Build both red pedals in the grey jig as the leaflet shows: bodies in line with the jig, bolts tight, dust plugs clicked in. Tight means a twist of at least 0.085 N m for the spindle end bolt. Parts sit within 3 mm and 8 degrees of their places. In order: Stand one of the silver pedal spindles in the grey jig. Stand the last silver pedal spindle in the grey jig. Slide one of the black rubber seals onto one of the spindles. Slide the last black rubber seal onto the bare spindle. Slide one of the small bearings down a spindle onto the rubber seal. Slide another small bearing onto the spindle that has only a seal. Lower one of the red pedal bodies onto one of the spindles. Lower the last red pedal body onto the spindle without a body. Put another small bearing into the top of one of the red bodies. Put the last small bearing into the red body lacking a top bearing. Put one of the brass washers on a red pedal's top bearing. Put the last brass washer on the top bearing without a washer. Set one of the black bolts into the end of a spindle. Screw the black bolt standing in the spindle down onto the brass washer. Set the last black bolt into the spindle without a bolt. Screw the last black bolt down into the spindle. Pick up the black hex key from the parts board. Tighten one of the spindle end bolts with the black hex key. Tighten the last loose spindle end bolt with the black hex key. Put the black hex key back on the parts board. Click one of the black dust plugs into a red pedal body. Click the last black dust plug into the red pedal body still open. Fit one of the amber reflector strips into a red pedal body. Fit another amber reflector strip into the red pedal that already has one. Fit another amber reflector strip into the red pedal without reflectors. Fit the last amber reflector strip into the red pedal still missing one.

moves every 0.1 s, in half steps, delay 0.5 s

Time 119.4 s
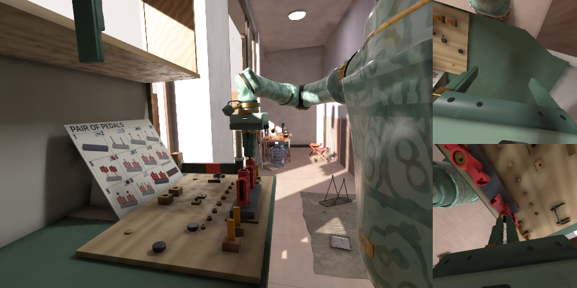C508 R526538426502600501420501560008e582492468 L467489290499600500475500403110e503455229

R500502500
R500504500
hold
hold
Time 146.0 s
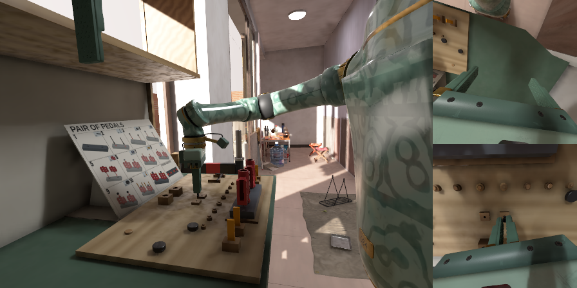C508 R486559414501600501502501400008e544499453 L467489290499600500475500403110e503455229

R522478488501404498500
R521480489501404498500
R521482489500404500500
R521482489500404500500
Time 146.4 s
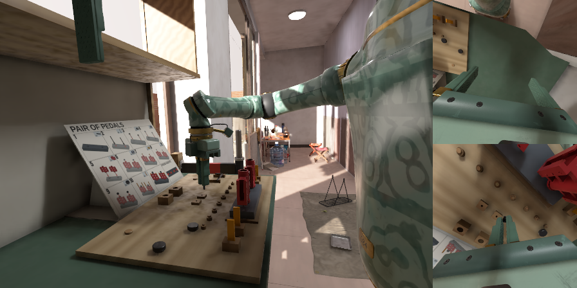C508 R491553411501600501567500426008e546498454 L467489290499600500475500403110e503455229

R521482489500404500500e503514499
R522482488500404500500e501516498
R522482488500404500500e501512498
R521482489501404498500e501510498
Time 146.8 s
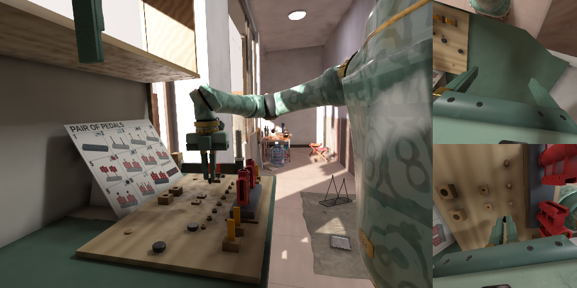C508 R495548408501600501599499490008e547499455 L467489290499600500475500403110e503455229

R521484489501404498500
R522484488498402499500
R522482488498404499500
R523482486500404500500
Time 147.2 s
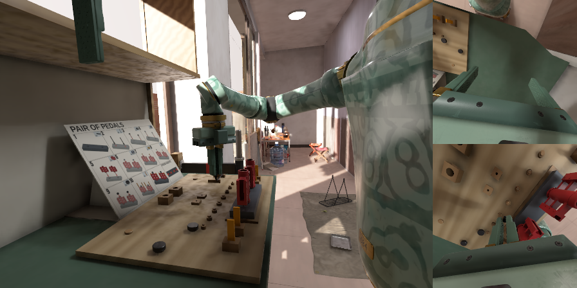C508 R499545406501600501581498559008e548502456 L467489290499600500475500403110e503455229

R523482486500404500500
R526480485500404500500e500482504
R527480484500404500500e500472507
R528480485500404500500e500476504
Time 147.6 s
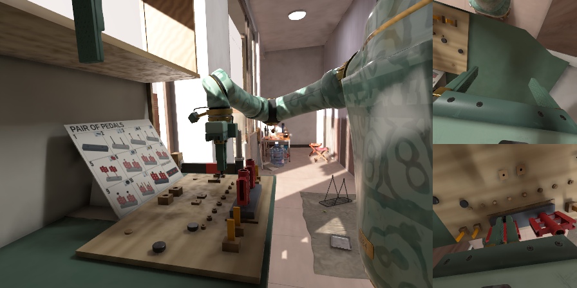C508 R504541404501600501521499598008e549504455 L467489290499600500475500403110e503455229

R532482482501408498500e498484503
R533486481501414498500e498482503
R527494484498434499500e498490499
R517506492498462499500
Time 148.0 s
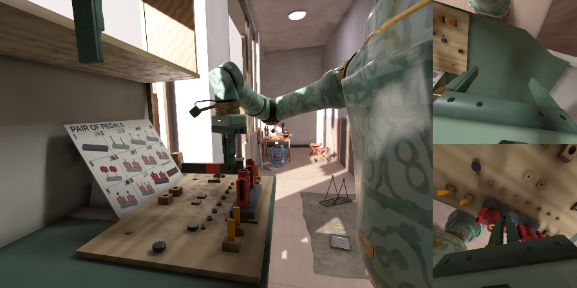C508 R509537401501600502450499587008e549503455 L467489290499600500475500403110e503455229

R509512496500484500500
R503508499500496500500
hold
hold
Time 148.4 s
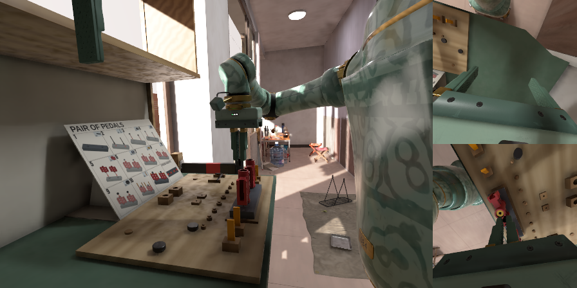C508 R515534397501600502407500538008e548499456 L467489290499600500475500403110e503455229

R500498500
R499500497
R498504492
R496510491
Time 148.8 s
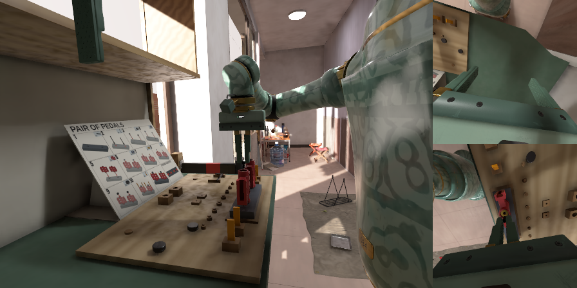C508 R517536396501600502404501526008e549500456 L467489290499600500475500403110e503455229

R498512496
R500512500
R502508501
R501504498
R501504498
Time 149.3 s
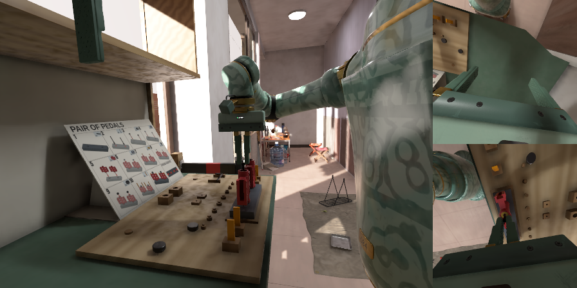C508 R516536395501600502404501527008e548501456 L467489290499600500476500403110e503455229

hold
hold
R502500501
R502498501
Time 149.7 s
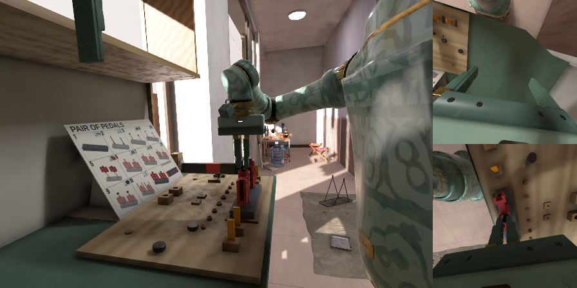C508 R516538395501600502404501527008e548503455 L467489290499600500475500403110e503455229

hold
hold
hold
hold
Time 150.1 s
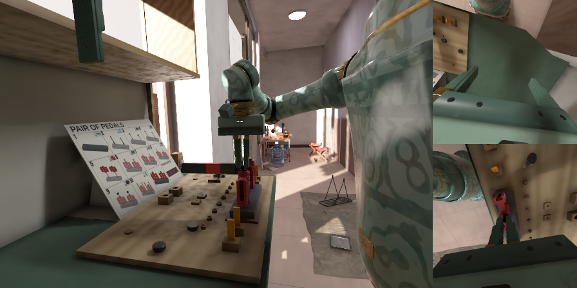C508 R516538395501600502404501527008e548503455 L467489290499600500475500403110e503455229

R500502500
R502504501
hold
hold
R500504500
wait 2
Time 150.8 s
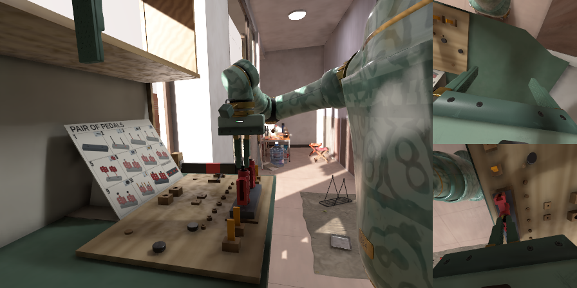C508 R516538395501600502404501527008e548503455 L467489290499600500475500403110e503455229

R502504501500542500500
R502504501500586500500
R503504499500602500500
R501502498500588500500
R500498500500518500500
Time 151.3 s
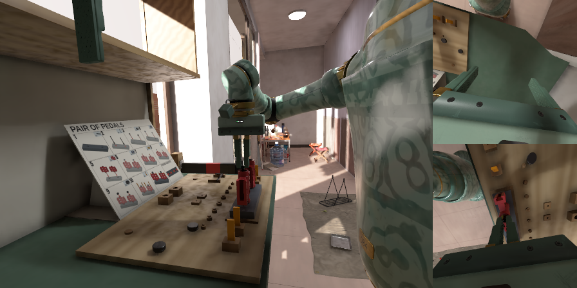C508 R516538395501600502404500527008e548503455 L467489290499600500475500403110e503455229

R502498501500440500500
R502500501500404500500e498534492
R500500500500406500500
R501500498500440500500
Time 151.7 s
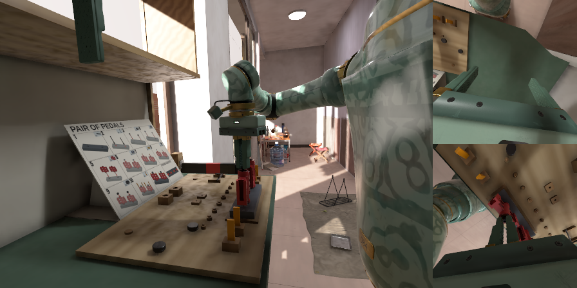C508 R517539395501600502428500570008e548498456 L467489290499600500475500403110e503455229

hold
hold
hold
R500502500
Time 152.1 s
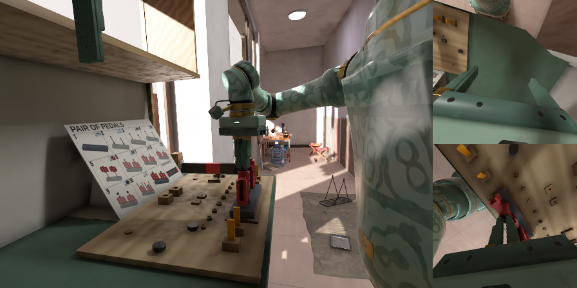C508 R516539395501600502414500551008e548500456 L467489290499600500475500403110e503455229

R500504500500508500500
R500502500500544500500
R500500500500586500500
R500498500500606500500
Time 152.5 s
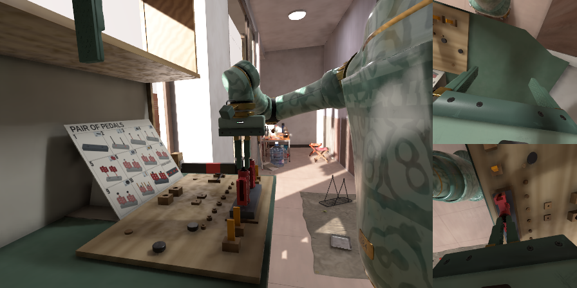C508 R516539395501600502404500527008e548503455 L467489290499600500476500403110e503455229

R501498498500608500500
R501498498500608500500e501476503
R500498500499608502500
R500498500501608503500
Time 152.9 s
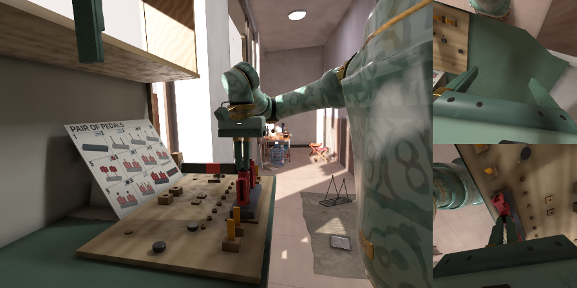C508 R516539395501600502412500548008e548502455 L467489290499600500475500403110e503455229

R500498500502606501500
R500498500500606500500
R500498500499608502500
R500498500499608502500
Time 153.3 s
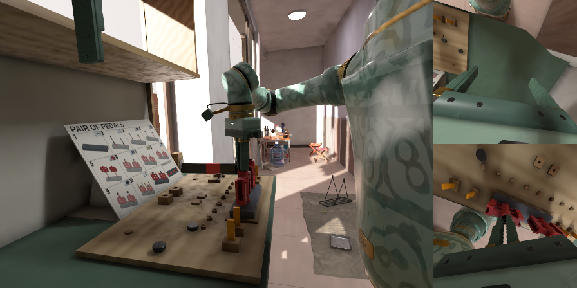C508 R516540395502600502475499597008e548496457 L467489290499600500475500403110e503455229

R501498498500608500500
R500498500500608500500
R500498500500608500500
R502498501500608500500
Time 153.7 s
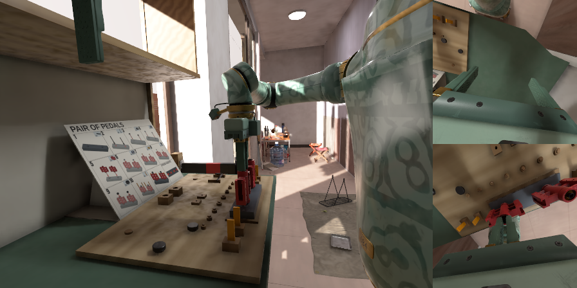C508 R516540395501600502553498585008e549489457 L467489290499600500475500403110e503455229

R501498498500606500500
R501498498499606502500
R500498500501608503500
R502498501500608500500
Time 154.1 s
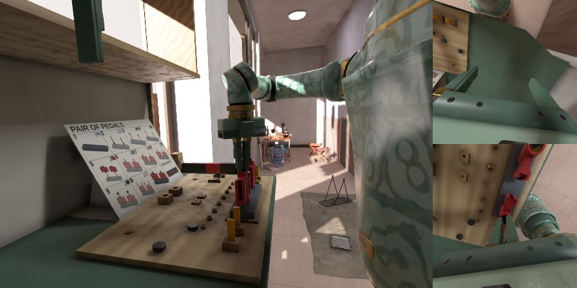C508 R516540395501600502598498519008e549483458 L467489290499600500475500403110e503455229

R500498500500608500500
R500498500499608502500
R500498500499608502500
R503498499499608502500
